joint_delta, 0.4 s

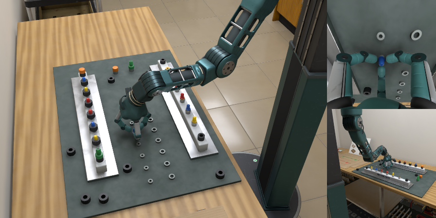R joints -30 28 72 -29 -73 -131, 540 207 880, 0 0 -100, -95 30 0, 24, tips 0 -20 136, 18 10 136, -17 10 136. Torso joints 751. Base. Camera 468 1140 1804, -2 -75 -66, -100 3 0

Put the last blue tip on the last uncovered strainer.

R500500502500500500491t500505500i496498500m504498500 B500500500
